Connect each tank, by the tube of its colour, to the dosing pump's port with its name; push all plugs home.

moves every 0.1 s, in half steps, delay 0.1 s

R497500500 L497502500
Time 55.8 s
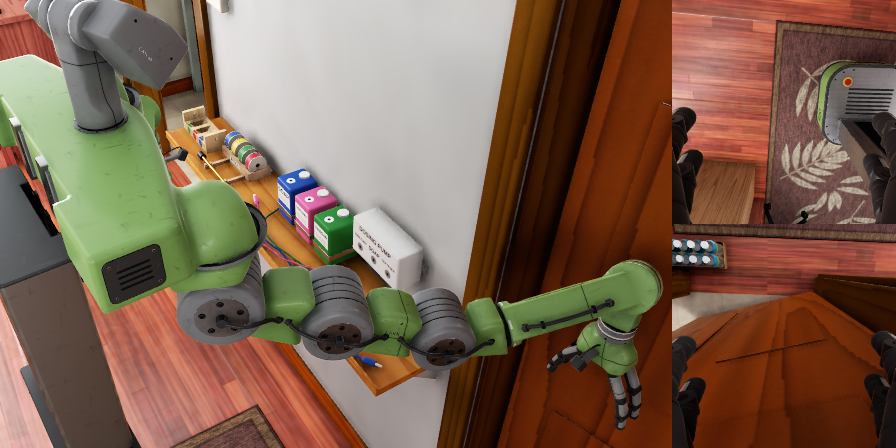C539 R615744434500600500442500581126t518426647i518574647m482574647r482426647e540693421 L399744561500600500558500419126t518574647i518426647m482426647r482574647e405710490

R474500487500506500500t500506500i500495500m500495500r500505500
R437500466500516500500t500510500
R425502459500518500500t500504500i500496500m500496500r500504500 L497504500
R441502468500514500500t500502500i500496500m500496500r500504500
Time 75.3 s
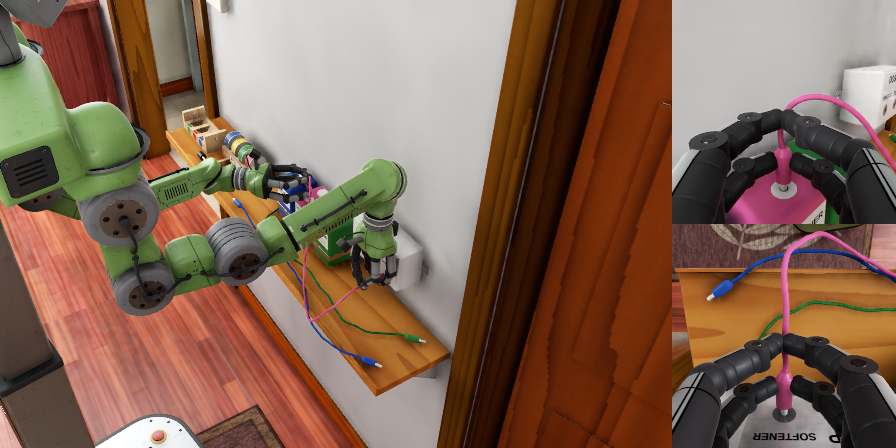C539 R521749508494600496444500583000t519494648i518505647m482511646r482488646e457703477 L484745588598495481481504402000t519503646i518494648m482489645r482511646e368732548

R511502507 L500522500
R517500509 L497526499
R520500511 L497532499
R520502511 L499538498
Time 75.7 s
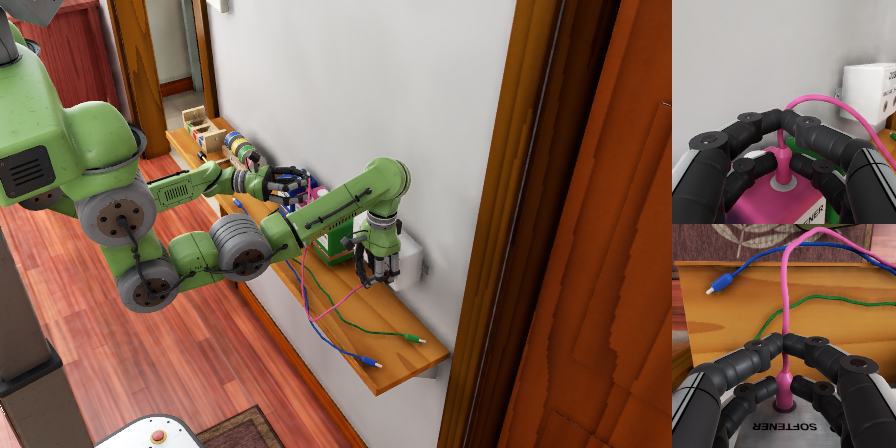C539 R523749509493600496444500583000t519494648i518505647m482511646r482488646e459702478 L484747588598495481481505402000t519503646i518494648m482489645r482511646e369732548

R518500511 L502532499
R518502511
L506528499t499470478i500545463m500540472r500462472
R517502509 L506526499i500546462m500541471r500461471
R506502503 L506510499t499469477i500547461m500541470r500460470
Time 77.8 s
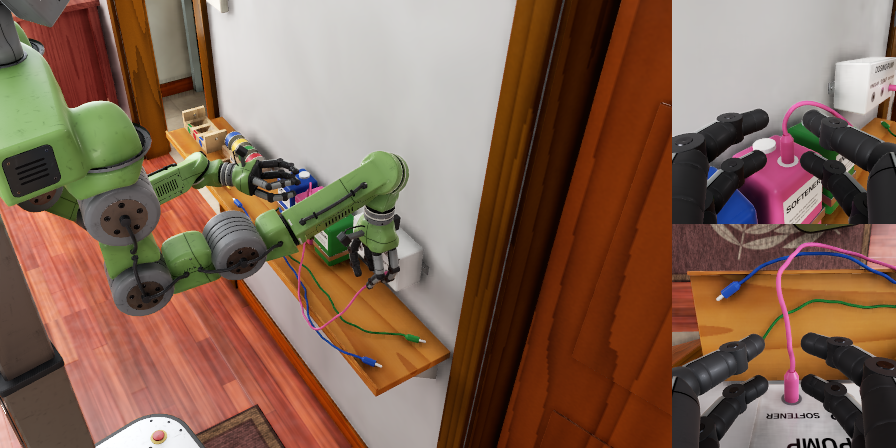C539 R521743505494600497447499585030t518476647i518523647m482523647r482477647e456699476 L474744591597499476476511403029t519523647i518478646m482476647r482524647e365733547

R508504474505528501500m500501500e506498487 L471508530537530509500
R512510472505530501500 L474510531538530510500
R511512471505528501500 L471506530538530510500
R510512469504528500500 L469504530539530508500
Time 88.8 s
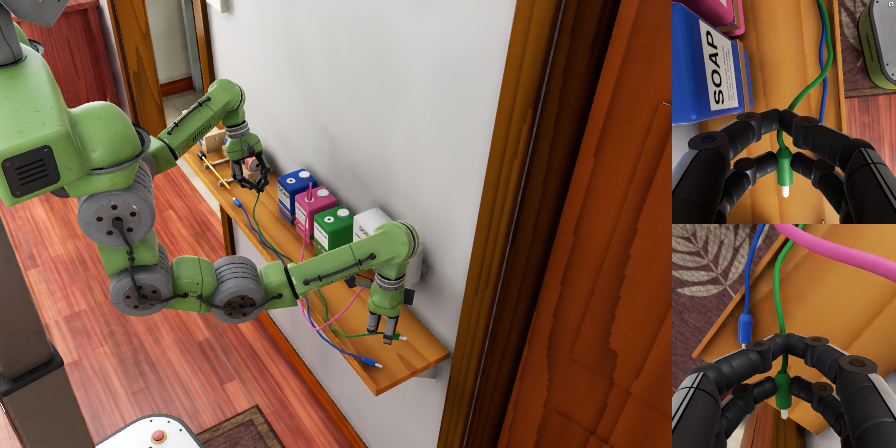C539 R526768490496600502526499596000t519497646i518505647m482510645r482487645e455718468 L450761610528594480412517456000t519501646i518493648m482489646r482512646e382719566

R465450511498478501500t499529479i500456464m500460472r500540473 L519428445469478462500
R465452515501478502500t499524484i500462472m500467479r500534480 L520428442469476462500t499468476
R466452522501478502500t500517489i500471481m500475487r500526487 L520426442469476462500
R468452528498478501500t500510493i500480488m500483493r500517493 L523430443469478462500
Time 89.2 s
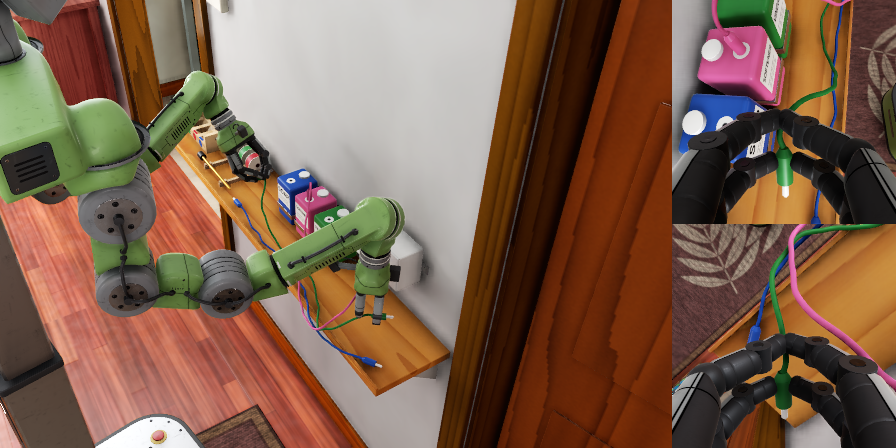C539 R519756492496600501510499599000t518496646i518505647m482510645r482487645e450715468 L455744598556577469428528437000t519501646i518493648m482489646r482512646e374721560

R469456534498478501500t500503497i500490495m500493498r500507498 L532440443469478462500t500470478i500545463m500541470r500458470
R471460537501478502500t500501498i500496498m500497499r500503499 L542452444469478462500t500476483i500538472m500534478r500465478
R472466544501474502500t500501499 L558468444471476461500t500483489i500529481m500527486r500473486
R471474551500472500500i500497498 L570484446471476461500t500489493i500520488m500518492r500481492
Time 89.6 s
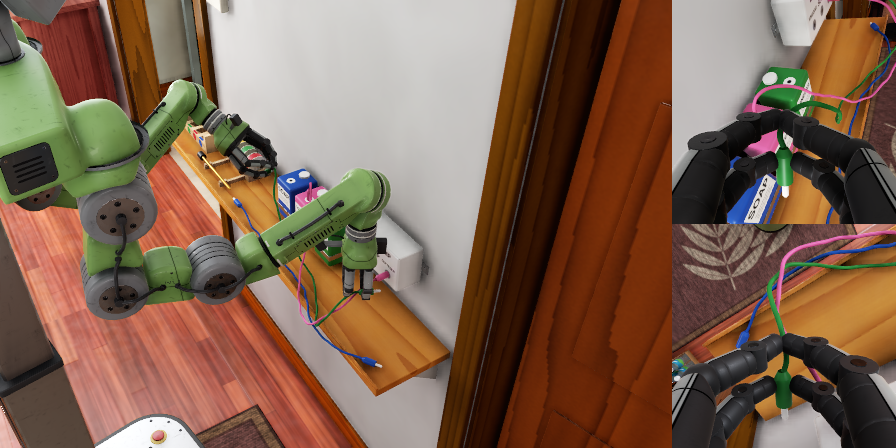C539 R512746499495600500493500600000t519493646i518505647m482511646r482486646e447707470 L463730586579551467448529420000t518501646i518493648m482489646r482512646e367726551

R474488559500472500500i500498498 L582496446471476461500t500496497i500510495m500508497r500491497
R477500564500470500500t500495500i500504501m500502502r500498502 L589506449471476461500t500500499i500505498m500504499r500495499
R481516568500470500500t500498500m500499502r500501502e502482529 L590514451473476460500t500499498i500504498r500495498
R485528571501472502500t500498500e505486529 L584524454474476462500e499518487
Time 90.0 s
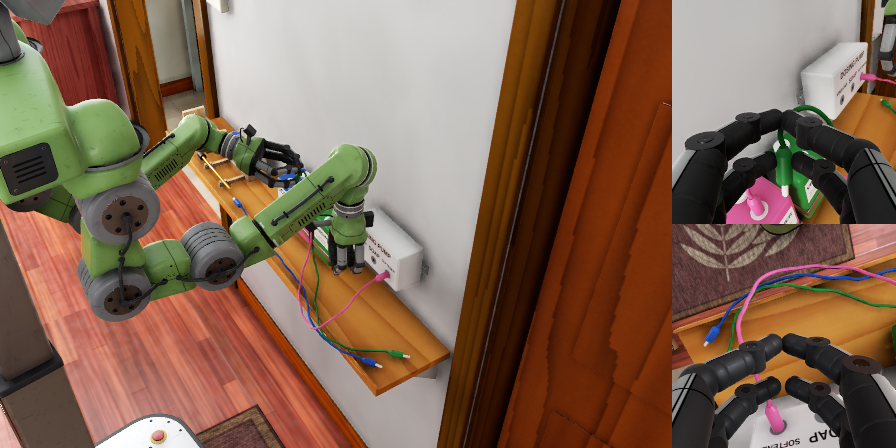C539 R506742512496600498471500596000t519492646i518506646m482508645r482489645e446704475 L481727574595520474470521407000t519504646i518492647m482488647r482513647e364732542

R488534571503472501500t500499500i500500501m500495500r500504500 L563552466477480467500
R489534566502474499500t500500501i500499500r500505500 L538574483482484476500t500498499m500506498
R492522542502484499500i500498499r500505500 L518556495490490487500e508522498
R496506514502494499500t500502498i500491495m500492496r500508496 Lt500497499i500505498e504512500
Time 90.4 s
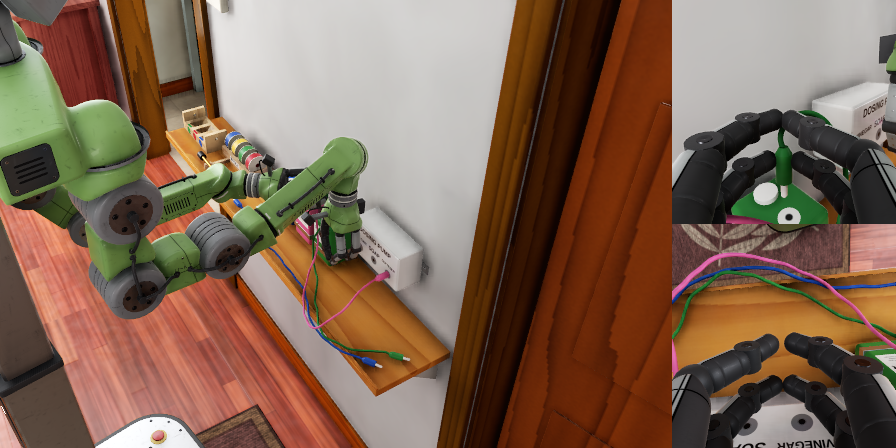C539 R504749528495600497452500588003t519489646i518508648m482506647r482491647e448704482 L496735568599494487488509401000t519505645i518492647m482487647r482513647e366736539

R497500499t500516491i500472483m500472484r500527484 L497506499499498498500t500485492i500522487m500523488r500477489
Rt500527482i500460469m500459468r500540469 Lt500473483i500538472m500538475r500462475
Rt500527482i500462469m500458466r500540468 L499502498t500467477i500545462m500545465r500455466
Rt500521487i500470478m500467475r500533476 Lm500544466
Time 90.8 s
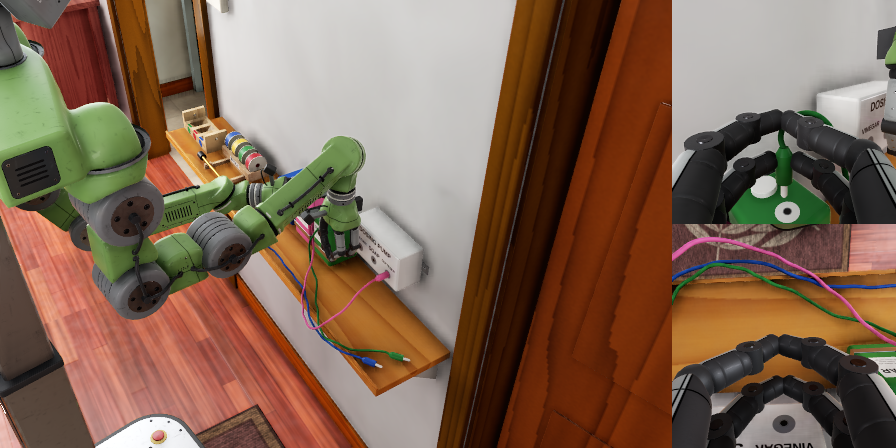C539 R503749529496600498449500586000t519492644i518501644m482504646r482494646e448705483 L496738568599492489490508401000t519503645i518493646m482489646r482512646e366738539

Rt500514492i500479486m500475483r500525484 Li500545463m500544467r500456467
R500502500t500507496i500488493m500484491r500515491 L500504500t500469478i500546463
Rt500500499i500498499m500494497r500505497
Rt500497500i500502501m500499499r500501499
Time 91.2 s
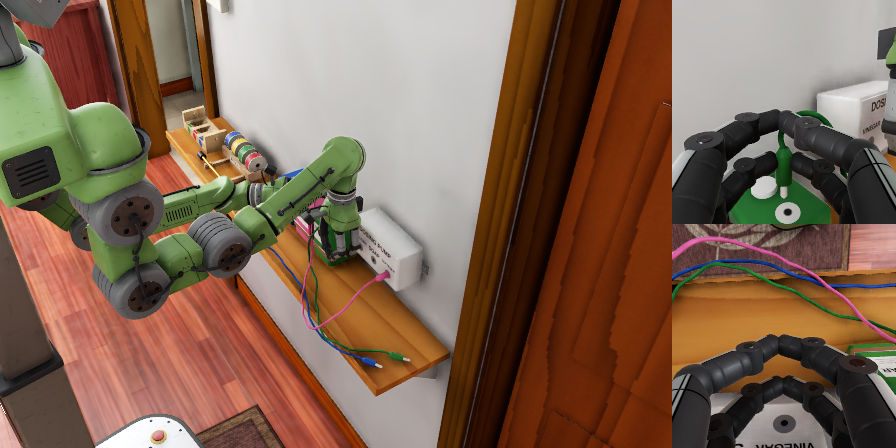C539 R504749530496600498449500586000t519491644i518501644m482504646r482494646e448705483 L497738568599492489490508401000t519501644i518493646m482489646r482512646e366738539

Rt500497500i500502501r500501499 Li500547462
Rm500499498 Lt500469478
Rt500512494i500484490m500482488r500519489 Li500548461
Rt500525486i500468475m500467474r500534475
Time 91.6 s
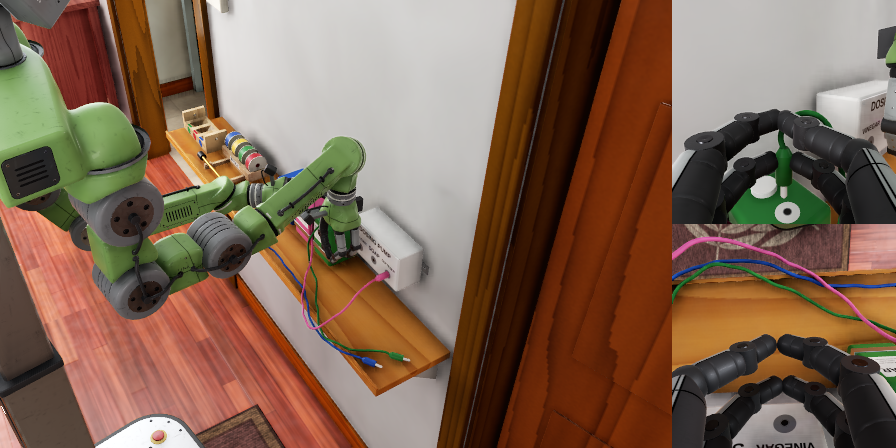C539 R504749529496600498449500586000t519487644i518503645m482505645r482492646e448705483 L497738568599492489490508401000t519501644i518492647m482489646r482512646e366738539

Rt500529481i500463466m500461465r500540466
Rt500522487i500470477m500469476r500532476
Rt500515491i500478485m500477484r500523484
R499502498t500508496i500487492m500486491r500515491
Rt500501499i500496498m500495497r500505497
Rt500495502i500505503m500504502r500497502
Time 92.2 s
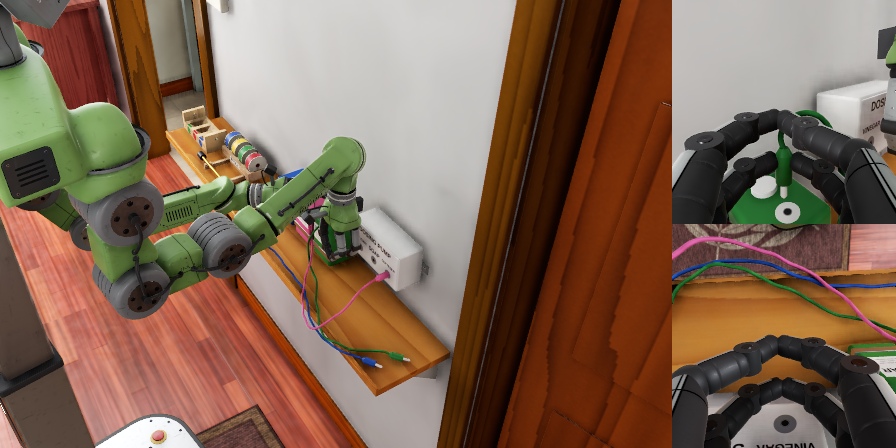C539 R504749529496600498449500586000t519490643i518501643m482503643r482493643e448705483 L497738568599492489490508401000t519500645i518492647m482489646r482512646e366738539

Ri500504502
Rr500498501
Rt500513494i500482489m500481489r500519489
Rt500526485i500466474m500465474r500535475
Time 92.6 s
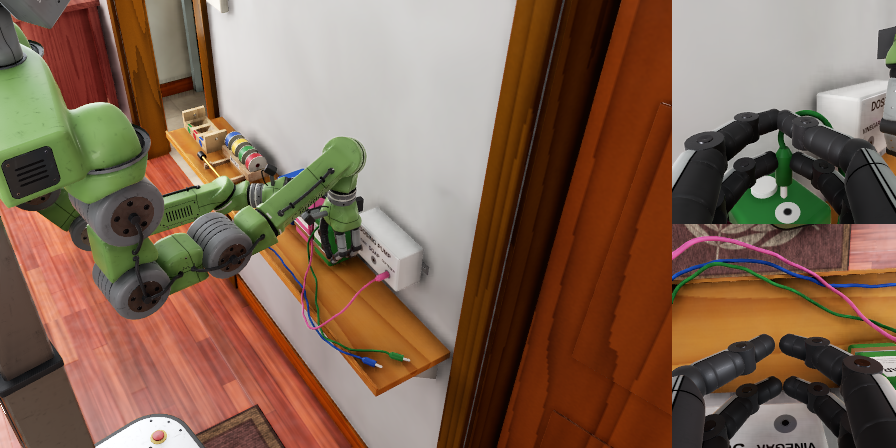C539 R504749529496600498449500586002t519486645i518504645m482506644r482491645e448705483 L497738568599492489490508401000t519500645i518492647m482489646r482512646e366738539

Rt500529481i500464468m500462467r500538468
Rt500521487i500472478m500470477r500531478
Rt499514492i500480486m500478486r500522486
Rt499507496i500488493m500487492r500514493
Rt500500499i500498499m500496498r500504498
Rt500495502i500506503m500504502r500497502
Rr500497502
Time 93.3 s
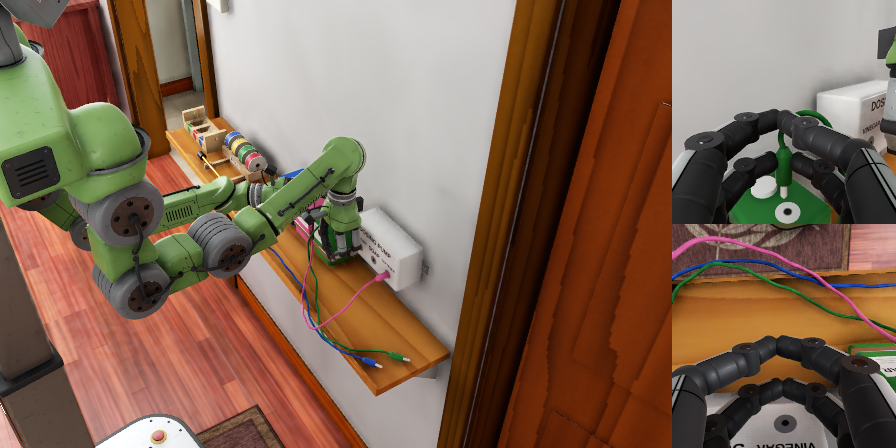C539 R504749529496600498449500586000t518489643i518501642m482504643r482493643e448705483 L497738568599492489490508401000t519500645i518492647m482489646r482512646e366738539

Rt500498500i500503501m500500501r500500501
Rt500514493i500481488m500480488r500520489
Rt500527484i500465473m500464473r500536474
Rt500527483i500466471m500463469r500537470
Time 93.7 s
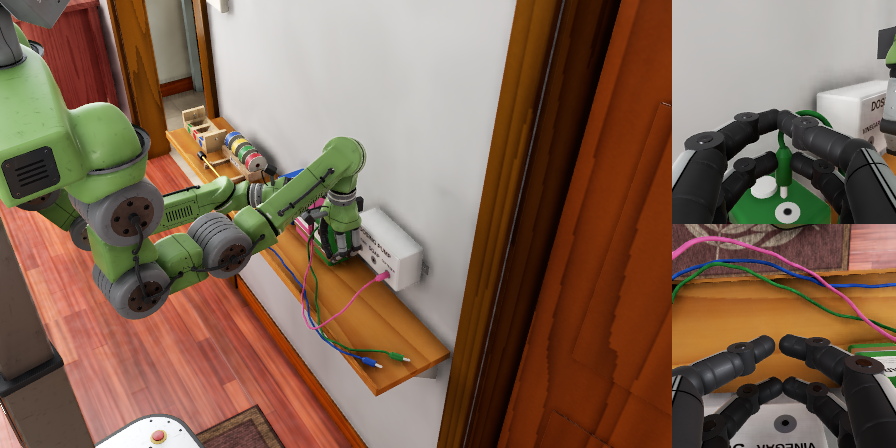C539 R504749529496600498449500586000t518489643i518502643m482504643r482493643e448705483 L497738568599492489490508401000t519500645i518492647m482489646r482512646e366738539

Rt500519489i500474481m500472479r500529479
Rt500512493i500482488m500480487r500521487
Rt500505497i500490495m500489494r500512494
Rt500498500i500500501m500498499r500502499
Rt500494502i500506504m500504502r500497502
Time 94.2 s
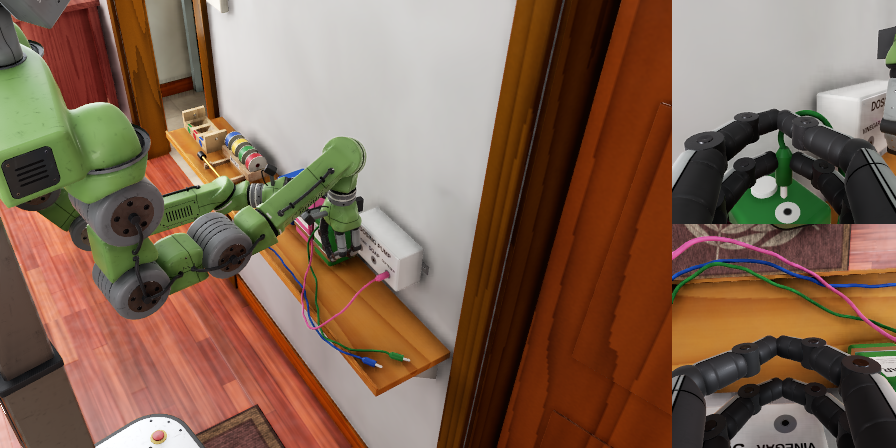C539 R504749529496600498449500586000t518490642i518501642m482504642r482493643e448705483 L497738568599492489490508401000t519500645i518492647m482489646r482512646e366738539

Ri500506503
Rt500500501i500501501m500500501r500500501
Rt500516493i500480487m500480488r500520488
Rt500528485i500464472m500464473r500536474
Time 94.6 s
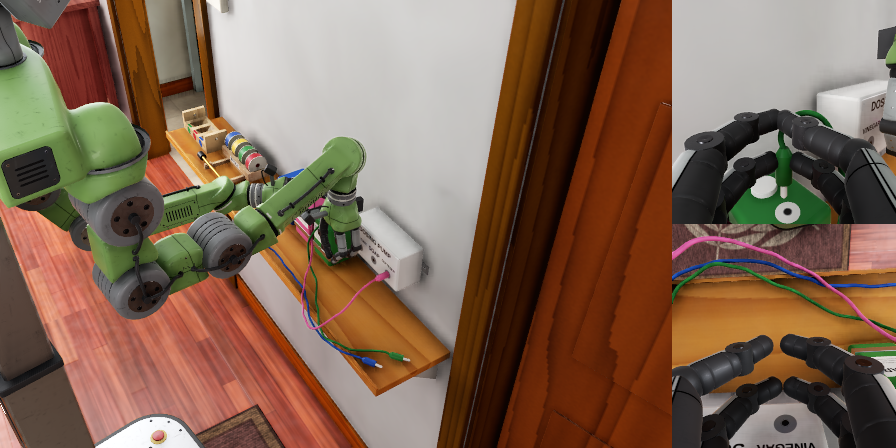C539 R504749529496600498449500586002t518486644i518504645m482506644r482491644e448705483 L497738568599492489490508401000t519500645i518492647m482489646r482512646e366738539

Rt500528483i500465469m500463469r500538469
Rt500520488i500472479m500471479r500530479
Rt500513493i500480487m500479487r500522487
Rt500506496i500489493m500488493r500513493
Rt500499500i500498500m500497499r500503499
Rt500495502i500505503m500504502r500497502
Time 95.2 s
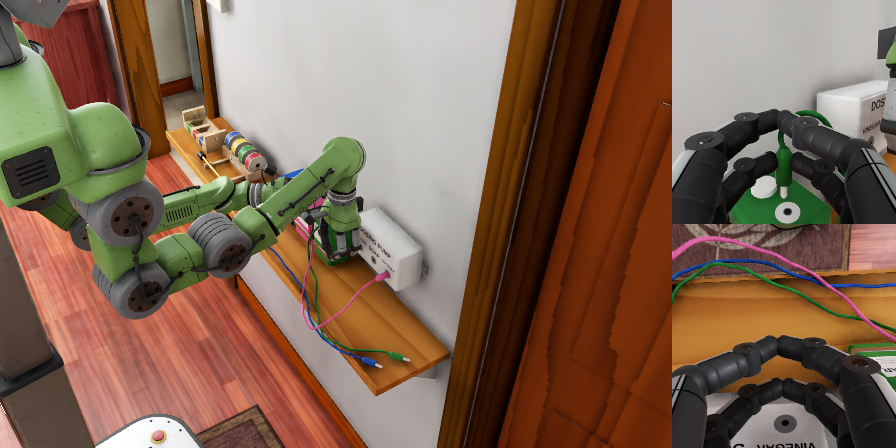C539 R504749529496600498449500586000t518490642i518501642m482504642r482493643e448705483 L497738568599492489490508401000t519500645i518492647m482489646r482512646e366738539

Rt500495502i500506503r500497502
Rt500494502i500510503m500508503r500493502
Rt500492502i500515503m500513503r500489502
Rt500492501i500516502m500516502r500487502
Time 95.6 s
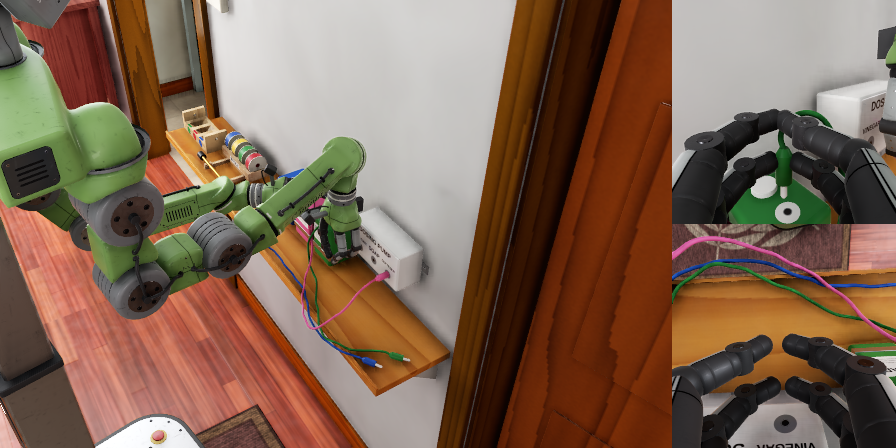C539 R504749529496600498449500586009t518483645i518509646m482510645r482488645e448705483 L497738568599492489490508401000t519500645i518492647m482489646r482512646e366738539

Rt500495501m500511501r500491501
Rt500499501i500505500r500496501
Rm500501500
Rt500502500i500499499m500499500r500501500
Ri500499500m500498500r500502500
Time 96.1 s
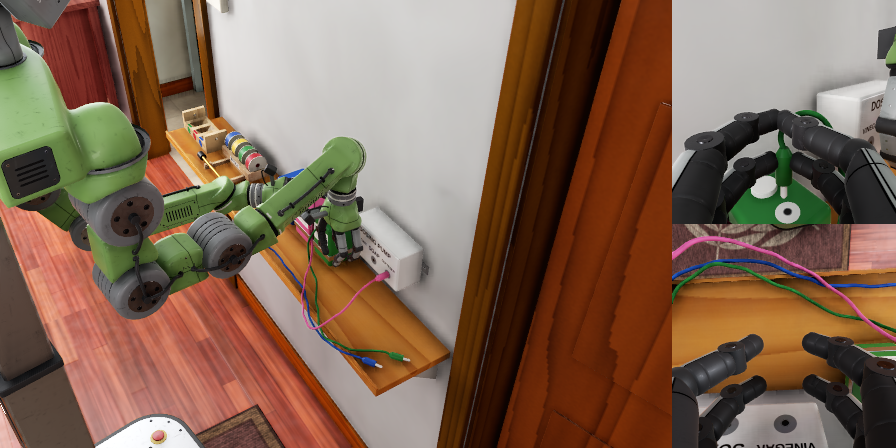C539 R504749529496600498449500586027t518478647i518521647m482522647r482478647e448705483 L497738568599492489490508401000t519500645i518492647m482489646r482512646e366738539

Ri500499500
Rt500501500i500499500
Rm500499500r500501500
Rt500501500m500499500r500501500
Ri500499500
Rt500501500m500499500r500501500
Ri500499500r500501500
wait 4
R497500499
hold
hold
R497502499 L498504501
L498510501496500498500
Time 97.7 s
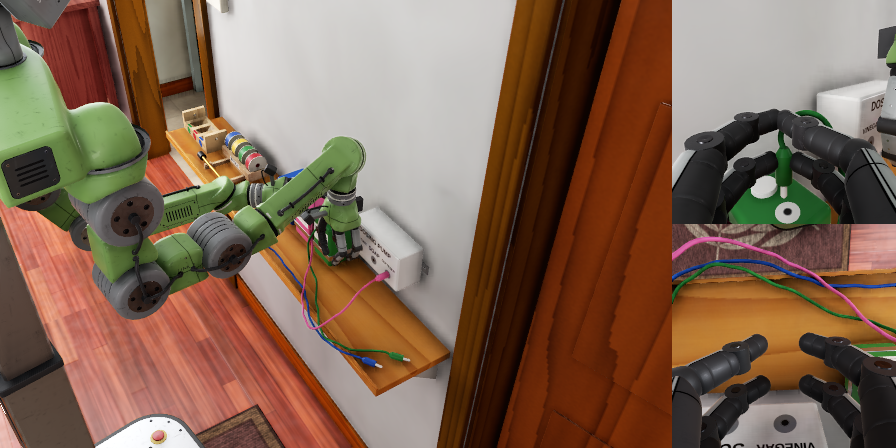C539 R504749529496600498449500586023t518481646i518519647m482519646r482481647e448705483 L497738568599492489490508401000t519500645i518492647m482489646r482512646e366738539

L497518499493500495500
L497522499491502492500
L497522499491502492500
L498518501
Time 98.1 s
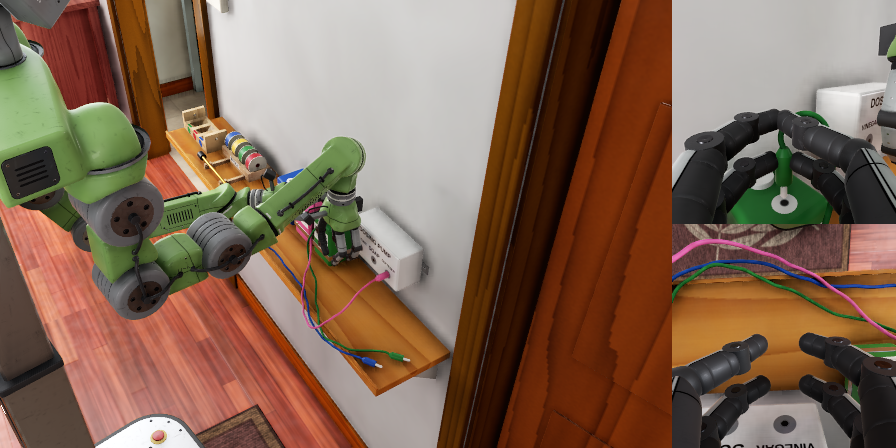C539 R503749529496600498449500586023t518481646i518519647m482519646r482481647e448705483 L496742568599487489489503401000t519500645i518492647m482489646r482512646e367739539

L498516501
L497514499
L497514499
L497518499
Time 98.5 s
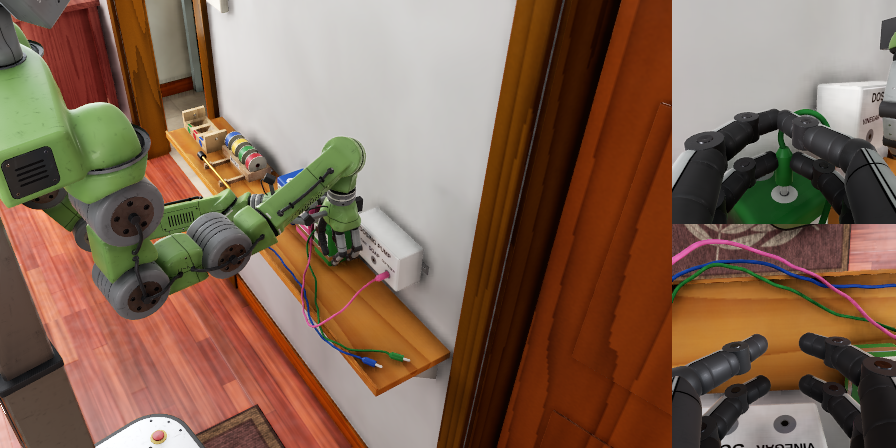C539 R503749529496600498449500586023t518481646i518519647m482519646r482481647e448705483 L496744568598486489489502401000t519500645i518492647m482489646r482512646e367740540

L497520499
L496522498
L495528499
L492534498
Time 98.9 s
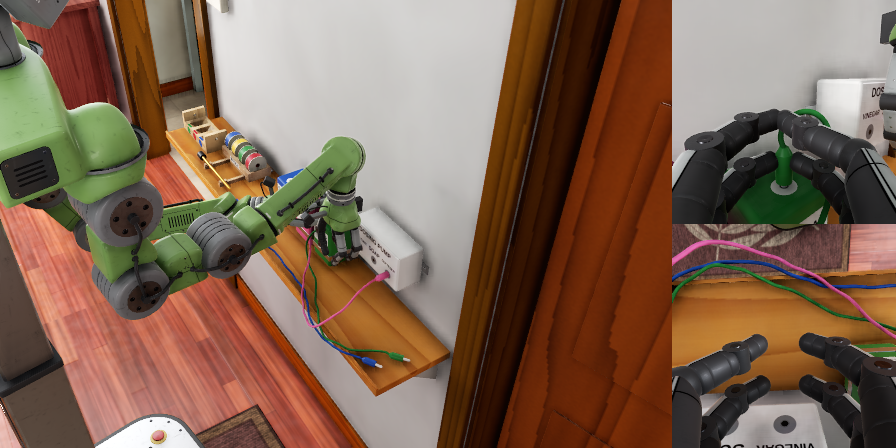C539 R503749529496600498449500586023t518481646i518519647m482519646r482481647e448705483 L496746568598485489489503401000t519500645i518492647m482489646r482512646e368740540

L492538498
R500502500 L495532499
Lt500470478i500547462m500541469r500460470
Lt500469478i500548461m500541468r500459469
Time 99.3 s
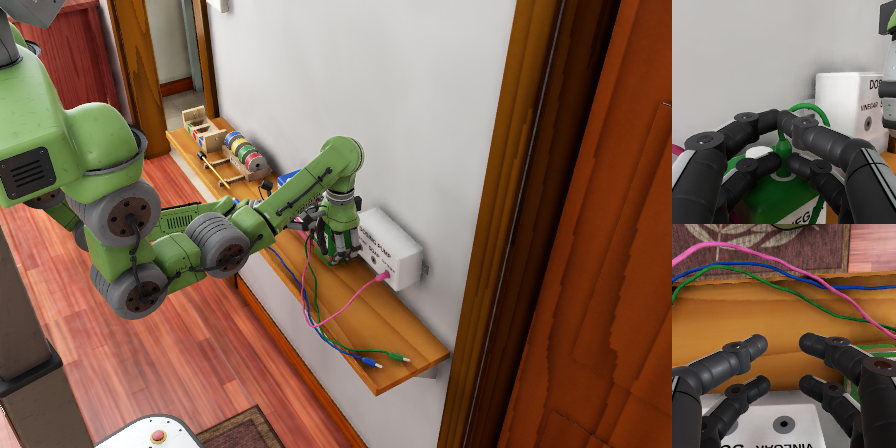C539 R503749529496600498449500586023t518481646i518519647m482519646r482481647e448705483 L495748568598484489489503401000t519500645i518492647m482491645r482509645e368740540

L501524497m500542468
L503510498
L506494499t500469477
L507492500
L506492499
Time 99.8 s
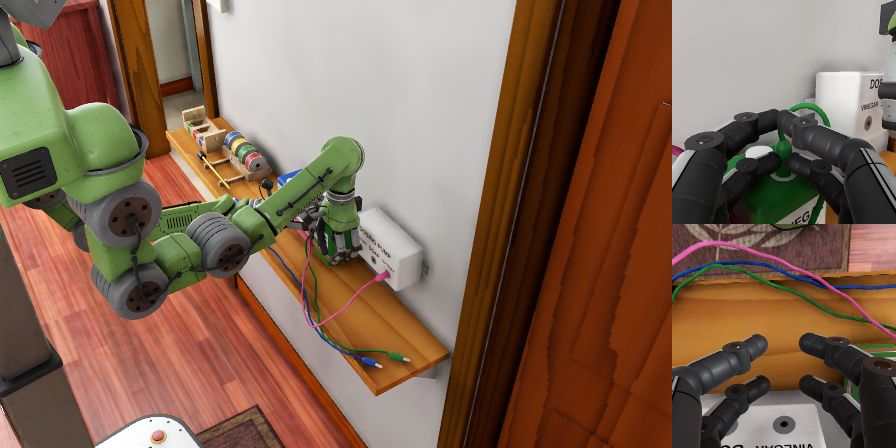C539 R503749529496600498449500586023t518481646i518519647m482519646r482481647e448705483 L495748568598486489489503401000t519500645i518492647m482491645r482509645e367740540

L506492499
hold
Lt500470477m500541468
L506498499t500480486i500537474m500532479r500468480
L506504499t500501497i500512492m500510494r500490495
